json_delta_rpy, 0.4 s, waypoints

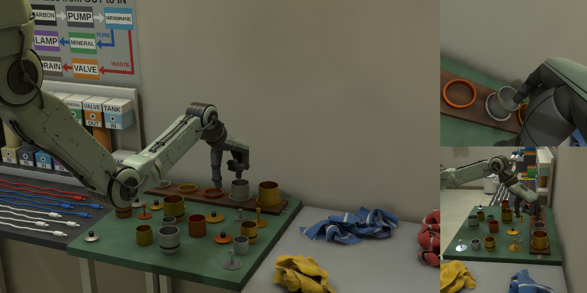R 788 48 105, 1 0 -100, 100 -1 1, 46, tips 19 11 148, 19 100 150, 8 52 88, -13 48 79. Base. Camera -595 -1107 895, 71 61 -36, 64 -77 -4

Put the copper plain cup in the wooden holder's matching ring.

{"arm": {"position": {"x": -155.1, "y": -15.9, "z": -14.2}, "rotation": {"roll": -0.1, "pitch": 0.6, "yaw": 3.0}, "thumb": {"thumb_x": 0.0, "thumb_y": -0.5, "thumb_z": 0.0}, "index": {"index_x": 0.0, "index_y": 0.2, "index_z": 0.0}, "middle": {"middle_x": 0.0, "middle_y": 0.0, "middle_z": 1.2}, "ring": {"ring_x": 0.0, "ring_y": 0.1, "ring_z": 0.3}}, "base": {"forward": 0.1, "left": 0.0, "turn_left": 0.0}}
